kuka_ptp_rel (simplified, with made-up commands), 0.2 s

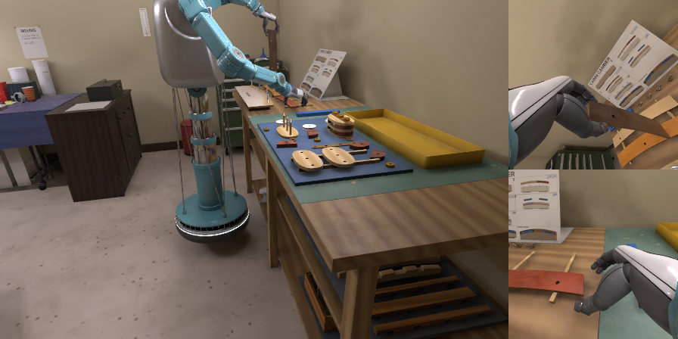R joints 31 39 -62 83 32 -20 77, 497 -137 903, 8 67 -74, 99 -16 -5, 72, tips 15 3 124, 21 90 125, 4 91 126. L joints 129 57 -123 127 56 -78 74, 469 304 1241, 12 29 -95, -98 -10 -15, 37, tips 15 -19 125, 21 -78 125, 4 -63 122. Torso joints 465. Base. Camera 79 -1714 1266, 11 90 -41, 99 -14 -5

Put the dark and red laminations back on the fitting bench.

R: PTP_REL {A1 0.80, A2 0.69, A3 -1.18, A4 0.63, A5 -0.90, A6 0.05, A7 1.94}
R: GRIP(72.0)
L: GRIP(21.7)
L: SET_index({index_x 0.7, index_y 0.0, index_z -1.0})
